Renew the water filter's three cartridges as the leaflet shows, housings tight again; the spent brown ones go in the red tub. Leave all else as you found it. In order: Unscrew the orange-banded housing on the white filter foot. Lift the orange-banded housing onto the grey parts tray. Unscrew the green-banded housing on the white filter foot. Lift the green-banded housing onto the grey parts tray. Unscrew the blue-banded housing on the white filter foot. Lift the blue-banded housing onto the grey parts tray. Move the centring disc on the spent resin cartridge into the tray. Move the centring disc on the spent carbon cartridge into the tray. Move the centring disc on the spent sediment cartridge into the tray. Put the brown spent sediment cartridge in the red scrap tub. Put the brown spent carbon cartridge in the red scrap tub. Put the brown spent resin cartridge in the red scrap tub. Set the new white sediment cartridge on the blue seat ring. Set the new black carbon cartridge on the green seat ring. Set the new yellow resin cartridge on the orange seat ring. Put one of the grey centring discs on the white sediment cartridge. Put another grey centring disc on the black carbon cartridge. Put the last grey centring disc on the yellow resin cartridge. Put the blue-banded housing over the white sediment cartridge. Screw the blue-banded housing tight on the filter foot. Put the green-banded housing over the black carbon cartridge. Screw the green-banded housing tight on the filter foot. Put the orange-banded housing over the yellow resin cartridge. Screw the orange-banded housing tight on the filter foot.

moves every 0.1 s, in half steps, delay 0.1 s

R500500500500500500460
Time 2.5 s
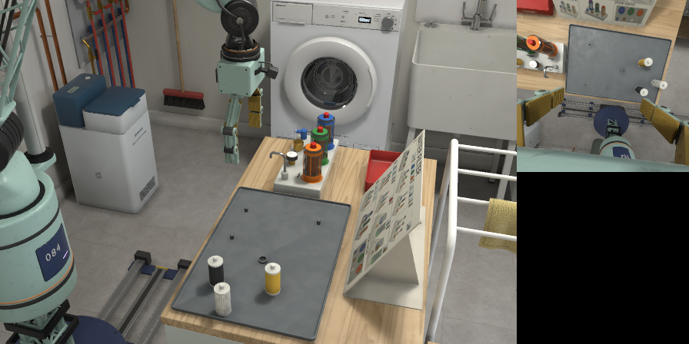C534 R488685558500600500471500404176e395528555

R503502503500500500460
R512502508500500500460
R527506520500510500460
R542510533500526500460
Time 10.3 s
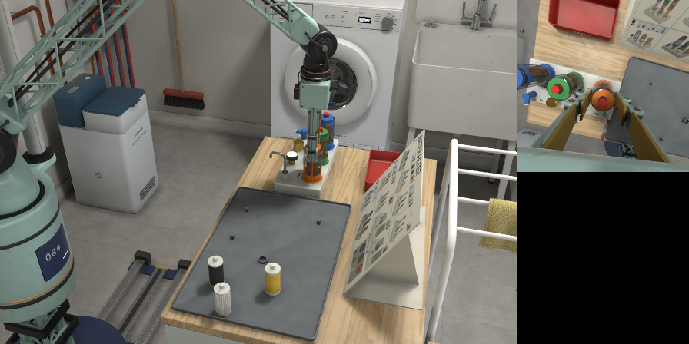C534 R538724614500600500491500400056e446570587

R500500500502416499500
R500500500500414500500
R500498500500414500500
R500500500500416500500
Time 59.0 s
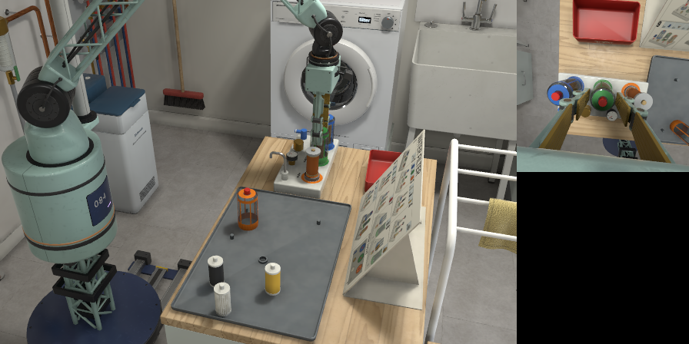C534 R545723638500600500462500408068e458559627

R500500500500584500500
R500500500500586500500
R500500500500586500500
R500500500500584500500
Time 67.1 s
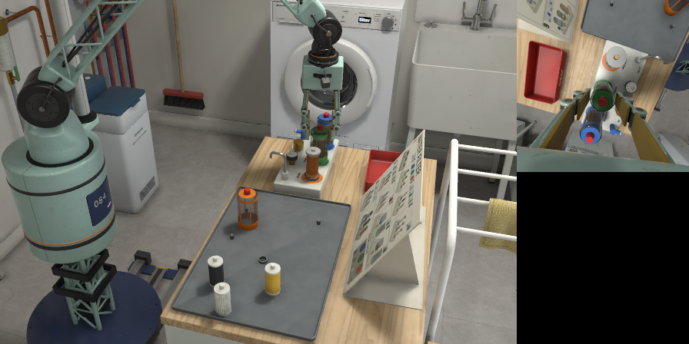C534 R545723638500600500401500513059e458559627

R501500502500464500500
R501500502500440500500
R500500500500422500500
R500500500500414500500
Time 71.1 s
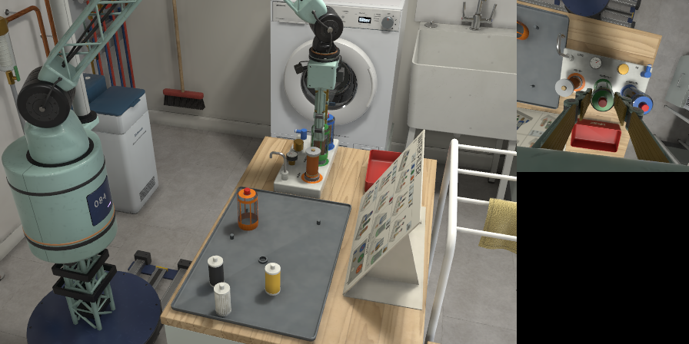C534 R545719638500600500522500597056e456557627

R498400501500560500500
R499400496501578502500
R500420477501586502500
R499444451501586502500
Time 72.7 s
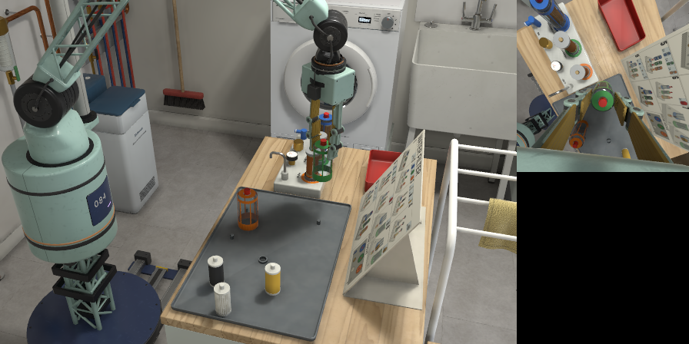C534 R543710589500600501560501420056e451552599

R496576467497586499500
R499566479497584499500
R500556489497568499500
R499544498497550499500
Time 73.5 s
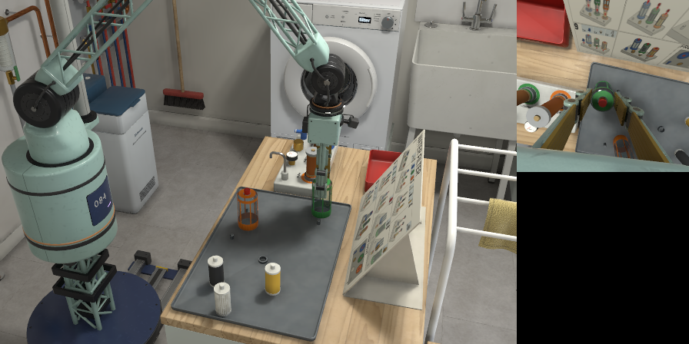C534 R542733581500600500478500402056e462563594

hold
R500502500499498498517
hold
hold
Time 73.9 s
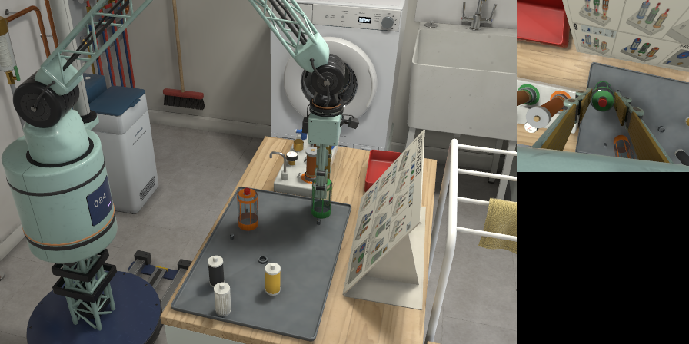C534 R542733581500600500478500402056e462563594

hold
hold
hold
R500498500
R500486500
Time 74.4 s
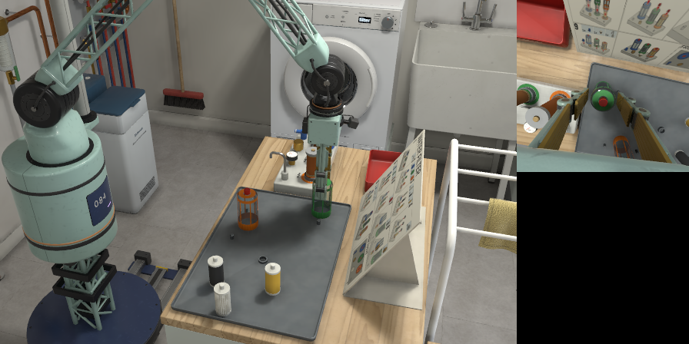C534 R542734581500600500478500402073e462563594

R500470500500504500500
R500442500500516500500
R501420504501534502500
R503418520501554502500
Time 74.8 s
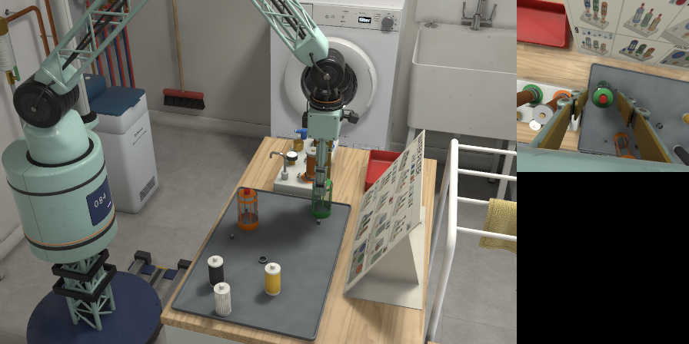C534 R542728581501600499474500403073e459560595

R506434538501568502500
R507456566501574502500
R512470585500572500500
R515482597500570500500
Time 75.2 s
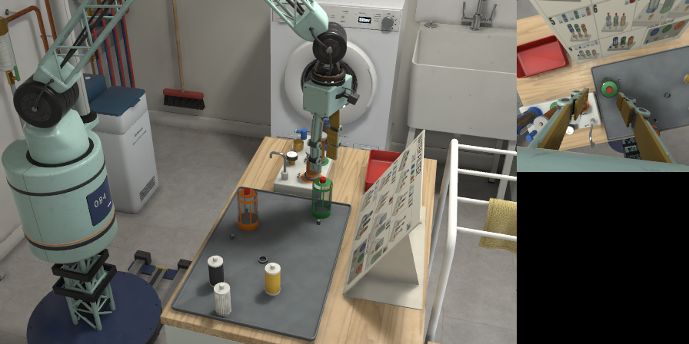C534 R543713588500600500435500424073e452553600

R513486600503570501500
R513488598503570501500
R513488598502570499500
R513490598502570499500
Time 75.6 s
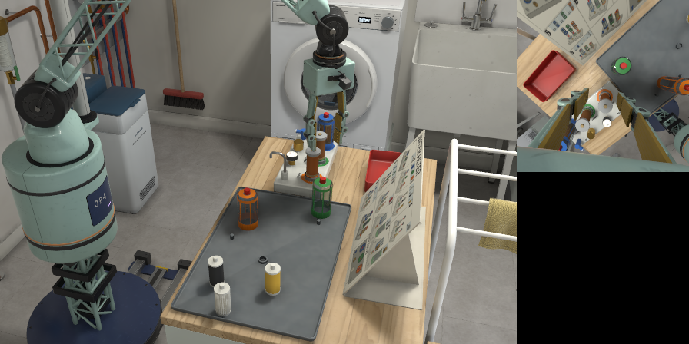C534 R546710608500600499406500466073e452553611

R513488598504570499500
R515488597504568499500
R515490599503568501500
R513490600503570501500
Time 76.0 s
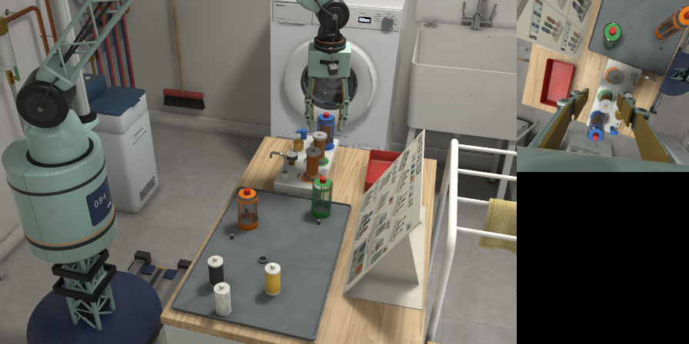C534 R548707628500600499401500516073e453553621

R513494600502572499500
R513494598504572499500
R513500593504568499500
R512512579504556499500
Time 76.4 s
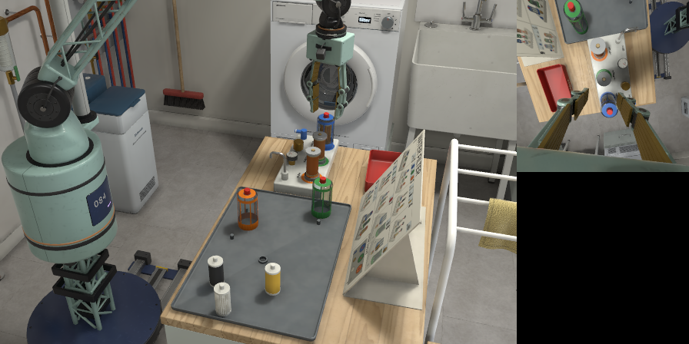C534 R550705649499600499422500563073e454556632

R507522559502540499500
R505524532502520499500
R502520512
R499510503504500499500
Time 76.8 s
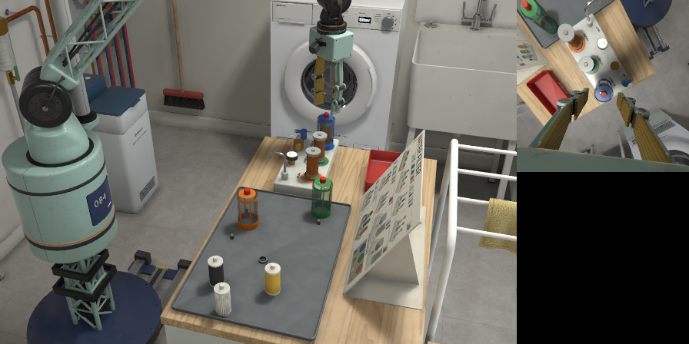C534 R552709662499600498445501583073e457560639

hold
R500500500
hold
R500504500
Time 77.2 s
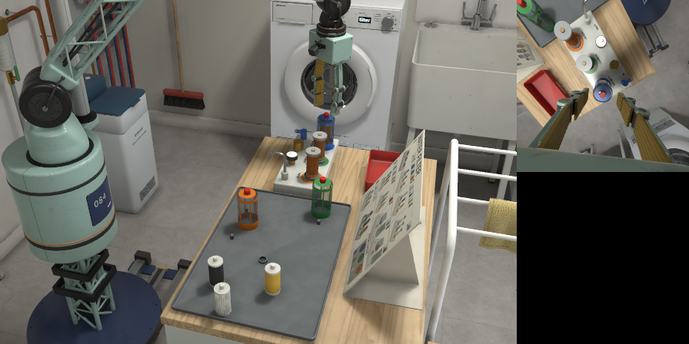C534 R552710662500600500445500584073e457560639

R500512500
R500524500
R502542499
R500552500
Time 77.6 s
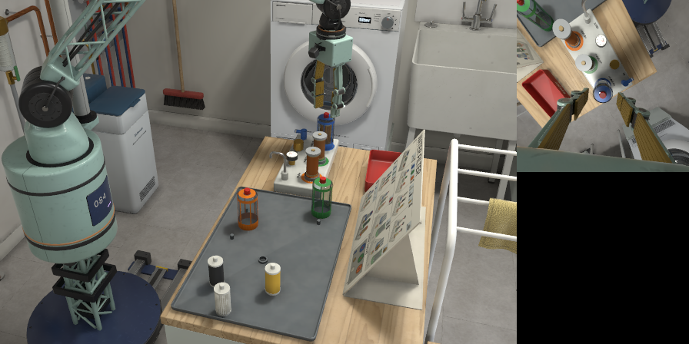C534 R552713662500600500445500583073e458561639

R500550500
R498538501
R500526500
R500516500
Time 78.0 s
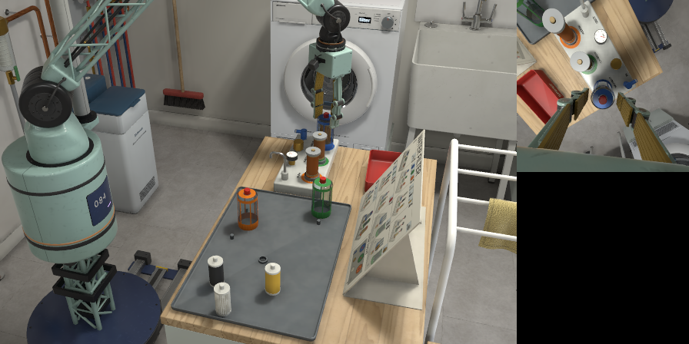C534 R552722662499600500445500583073e462565640

hold
R500500500
hold
R500500500500500500475
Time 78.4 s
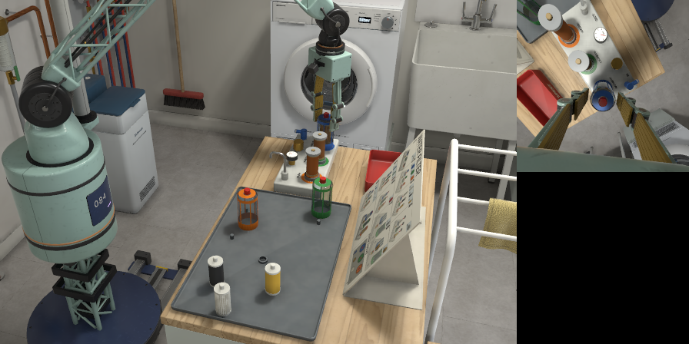C534 R552724662500600500445500583073e463566640

hold
hold
hold
hold
hold
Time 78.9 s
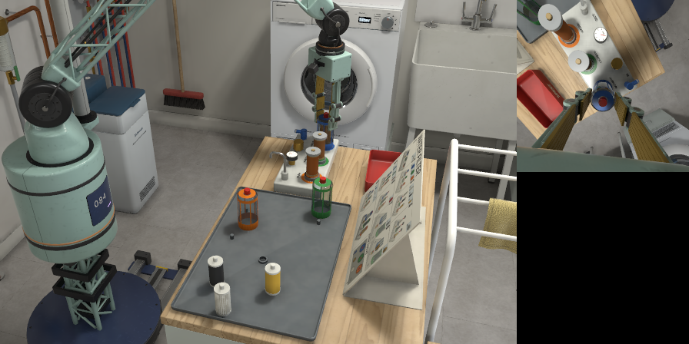C534 R552724662500600500445500583057e463566640

hold
hold
R502500499500482500500
R502500499500462500500
R502500499499438498500
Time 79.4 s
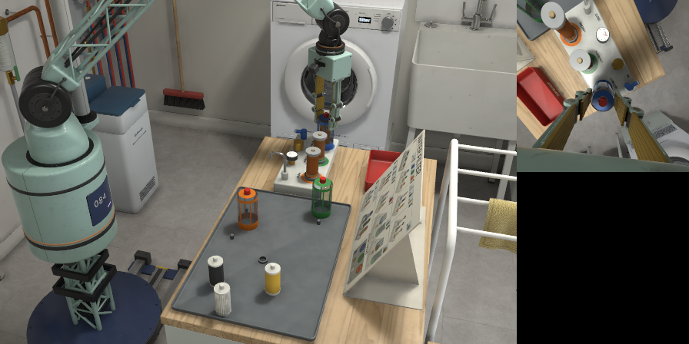C534 R552724662500600500439500579056e463566640

R502500499499422498500
R502500499499414498500
R502500499499414498500
R502500499499414498500
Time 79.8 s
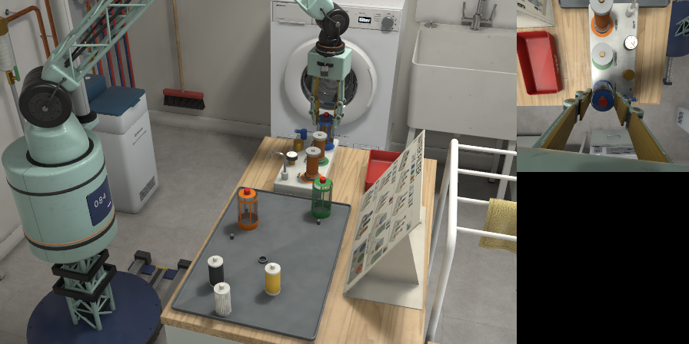C534 R552724662500600500407500536056e463566640

R502500499499414498500
R502500499499414498500
R502500499499414498500
R502500499499414498500
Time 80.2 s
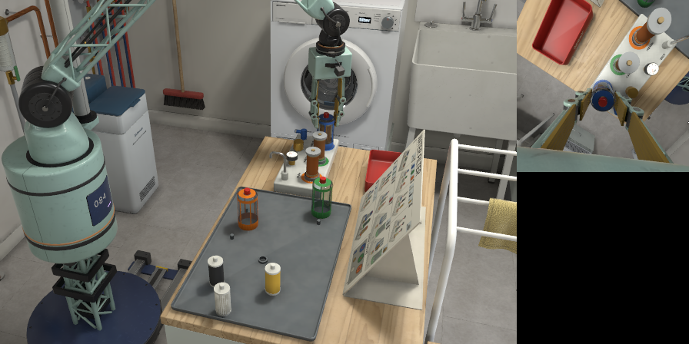C534 R552724662499600500403500475056e463566640

R502500499499414498500
R502500499499414498500
R502500499499414498500
R502500499499414498500
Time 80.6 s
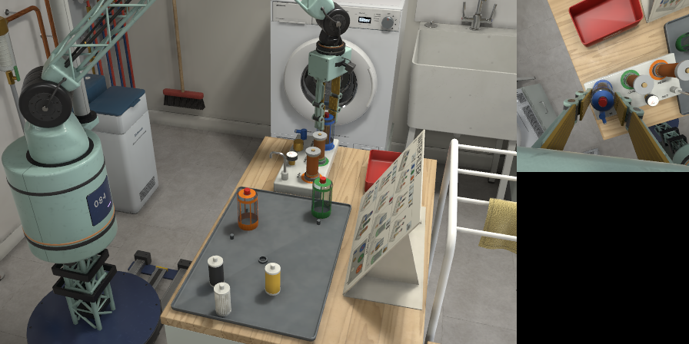C534 R552724662499600500436500423056e463566640

R502500499499414498500
R502500499499414498500
R500500500499416498500
R500500500501416497500
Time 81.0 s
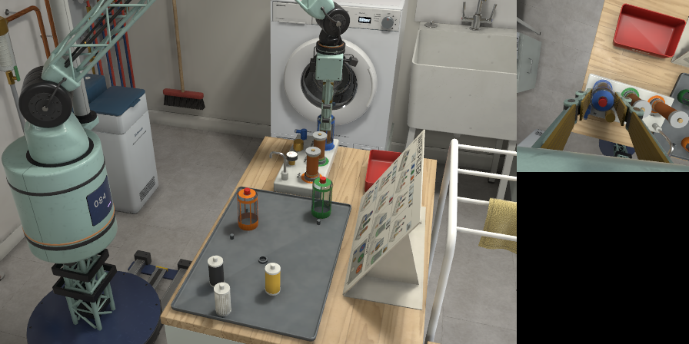C534 R552724662499600500493500400056e463566640

R502500499500414500500
R502500499500414500500
R502500499500414500500
R500500500502414499500
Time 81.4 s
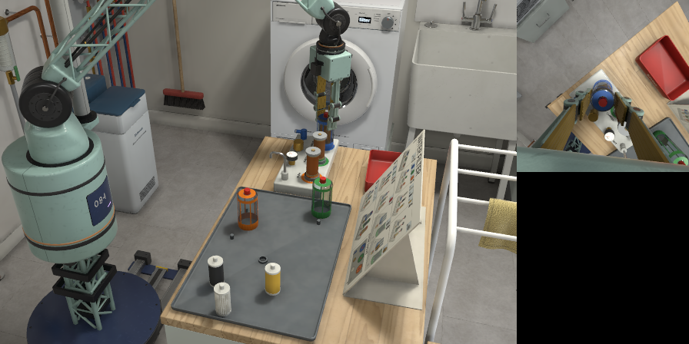C534 R552724662500600500552500415056e463566640

R500500500500416500500
R500500500500416500500
R500498500500414500500
R502500499500414500500
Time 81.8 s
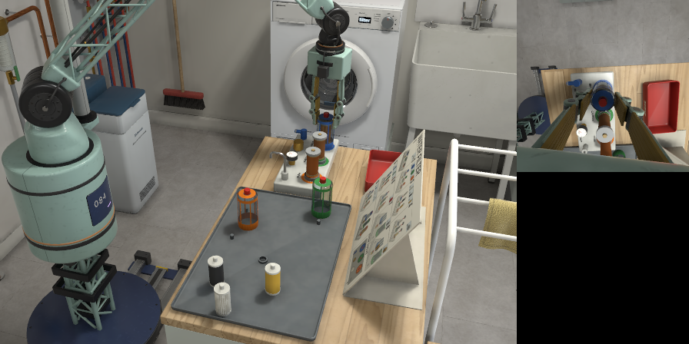C534 R552724662500600500592500461056e463566641

R502500499500414500500
R502500499500414500500
R500500500500414500500
R500500500500414500500
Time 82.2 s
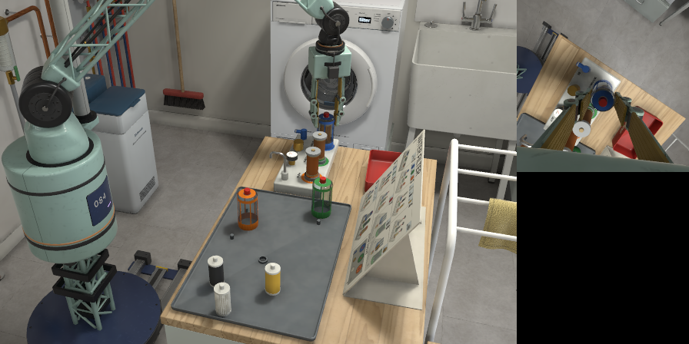C534 R552724662500600500598500522056e463566640

R502500499500414500500
R502500499500414500500
R502500499500416500500
R502500499500414500500
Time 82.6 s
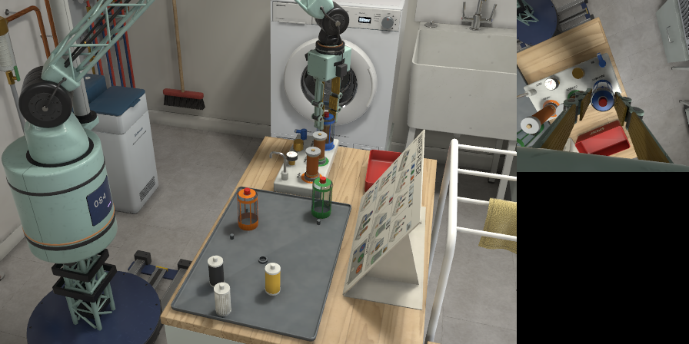C534 R552724662500600500567500575056e463566640

R502500499500418500500
R502500499500432500500
R502500499500450500500
R502500499500472500500
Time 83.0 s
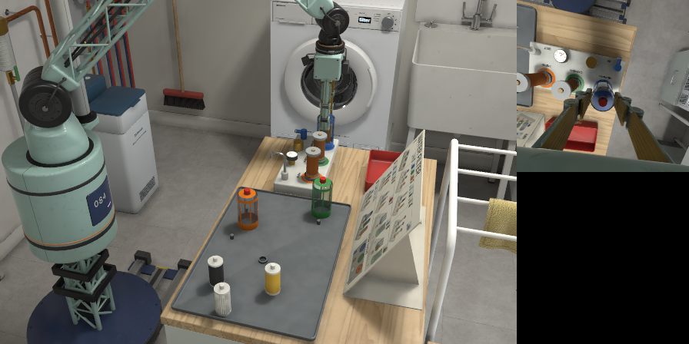C534 R552724662500600500519500598056e463566640

hold
hold
hold
R502500499500502500511
R502500499500506500500
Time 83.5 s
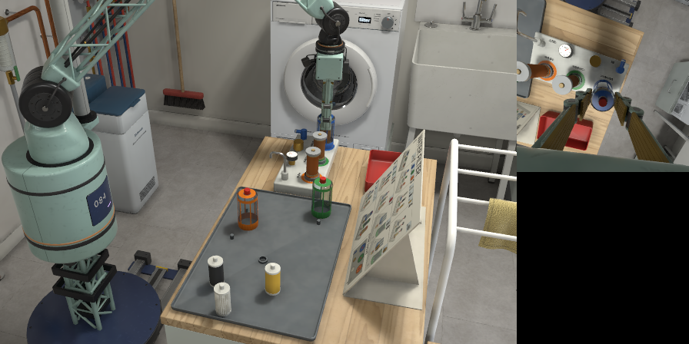C534 R552724662500600500511500599056e463566640

R502500499500520500500
R500500500500538500500
R498500501500560500500
R498500501500576500500
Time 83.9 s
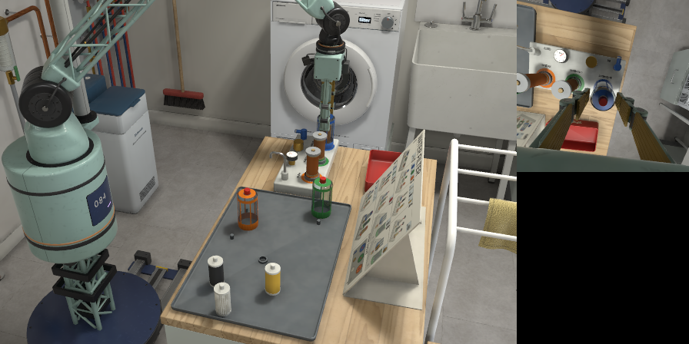C534 R552724662500600500529500596068e463566640

R500500500500584500500
R500500500500584500500
R500500500500584500500
R500500500500584500500
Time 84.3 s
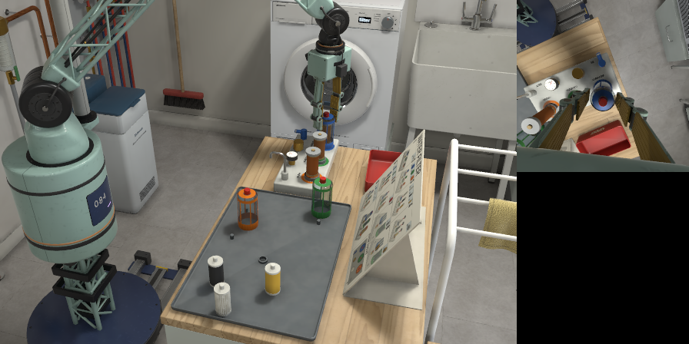C534 R552724662500600500578500563068e463566640

R500500500500584500500
R500500500500584500500
R500500500500584500500
R500498500500586500500
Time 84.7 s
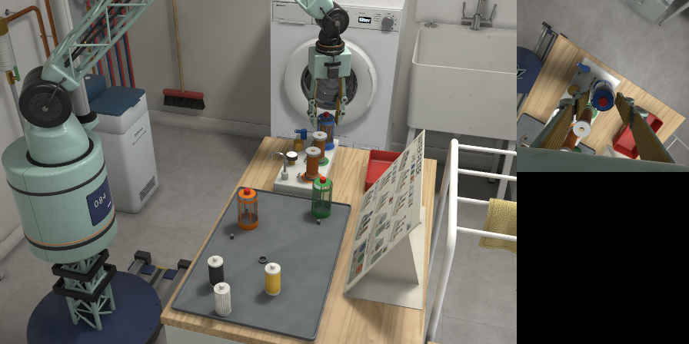C534 R552724662500600500600500506068e463565640

R500500500500586500500
R500500500500584500500
R500500500500584500500
R500500500500584500500
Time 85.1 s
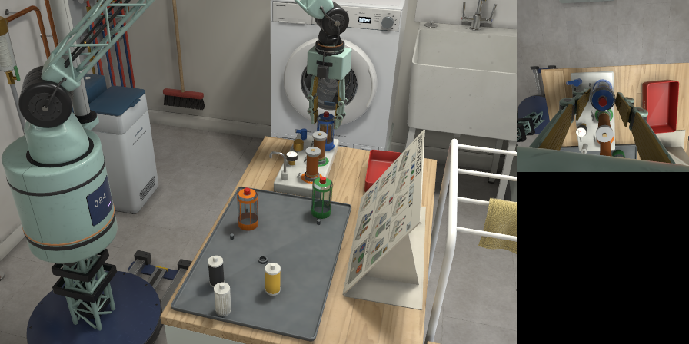C534 R552724662500600500585500448068e462565640

R500500500500584500500
R501500502500584500500
R501500502500584500500
R500500500500584500500
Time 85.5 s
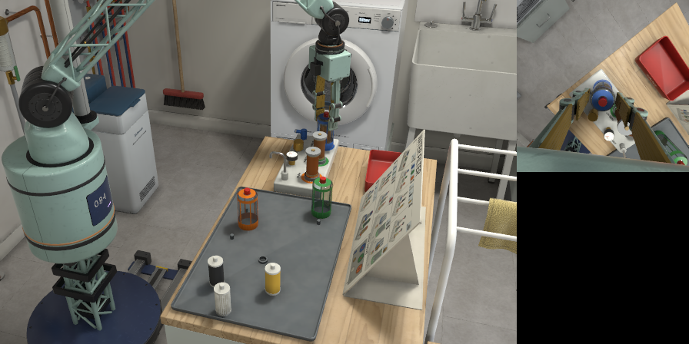C534 R552724662500600500539500408068e462565640

R499500498502584499500
R500500500502584499500
R500500500500584500500
R503500501501584502500
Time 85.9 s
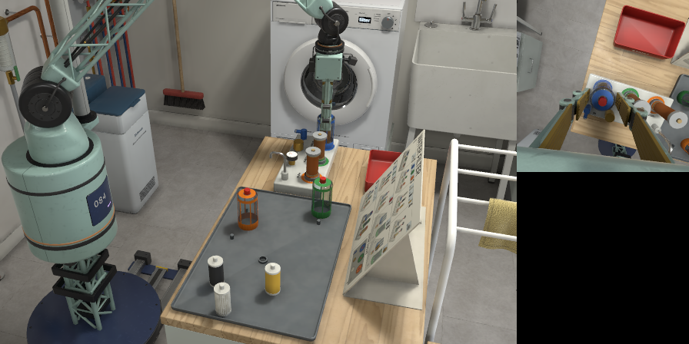C534 R552724662500600500479500402068e462565640

R500500500500584500500
R499500498500584500500
R498500501500584500500
R502500499500584500500
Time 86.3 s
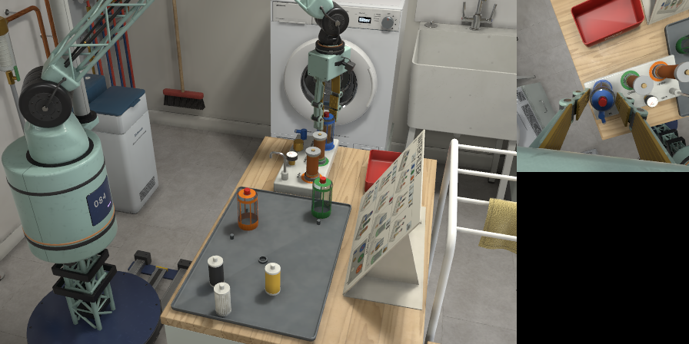C534 R552724662500600500427500432068e463565640

R500500500500586500500
R500500500500582500500
R500500500500568500500
R500500500500548500480
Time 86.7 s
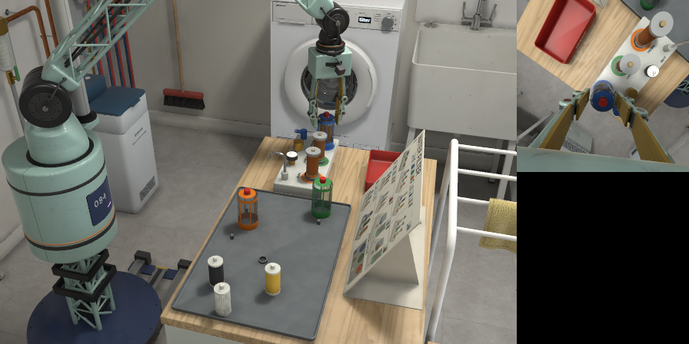C534 R552724662500600500401500485068e463566640

R500500500500528500500
R500500500500508500500
R500498500500484500500
R500500500500464500500
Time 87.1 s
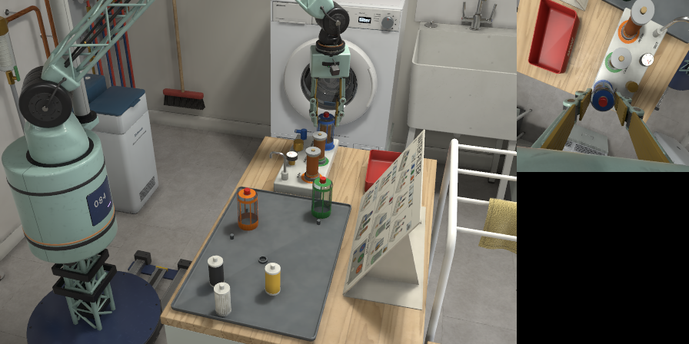C534 R552724662500600500400500501056e463566640

R500500500500442500500
R500500500500424500500
R500500500500416500500
R500500500500414500500
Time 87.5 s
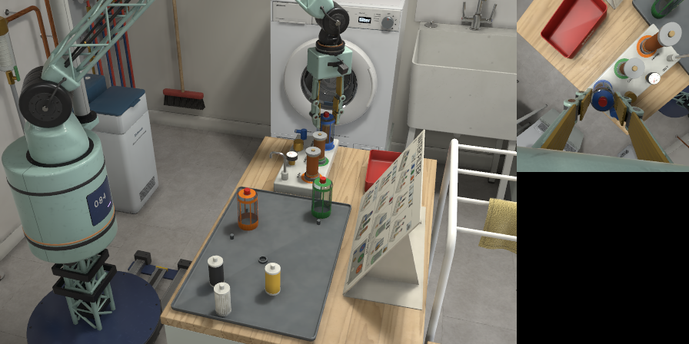C534 R552724662500600500410500457056e463566640

R500500500500414500500
R500500500500414500500
R500500500500416500500
R500500500500416500500
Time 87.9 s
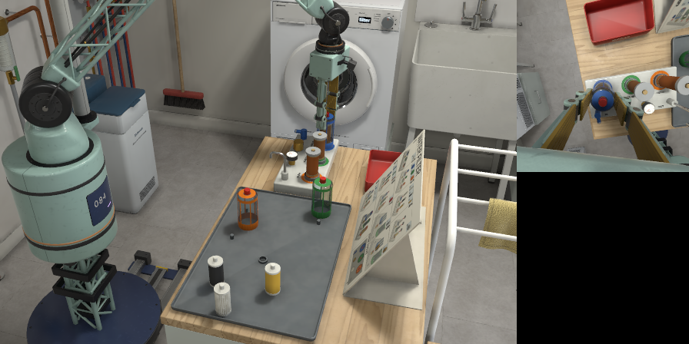C534 R552724662500600500451500413056e463565640

R500500500500414500500
R500500500500414500500
R500500500500416500500
R500500500500416500500
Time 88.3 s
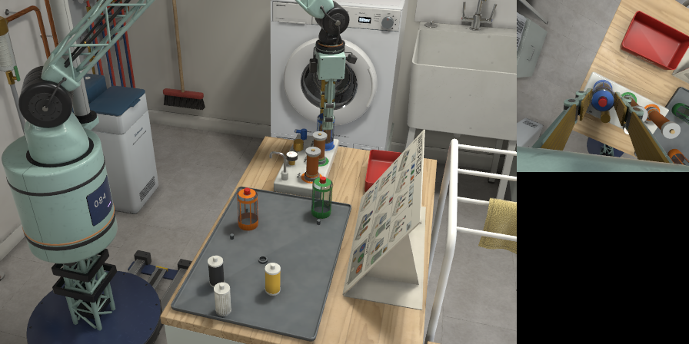C534 R552723662500600500511500401056e462565640

R500500500500416500500
R500500500500414500500
R499500498500414500500
R499500498500416500500
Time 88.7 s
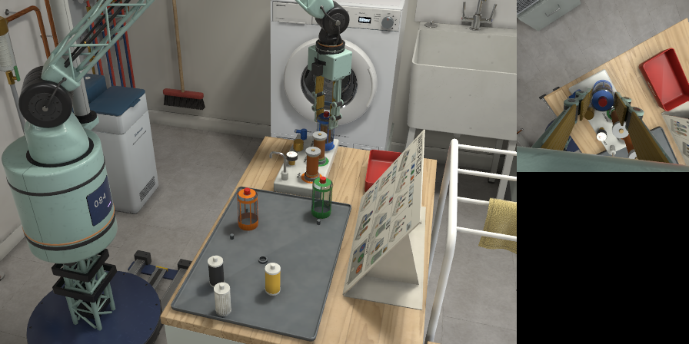C534 R552723662500600500566500425056e462565640

R499500498500416500500
R500500500500416500500
R500500500500414500500
R499500498500414500500
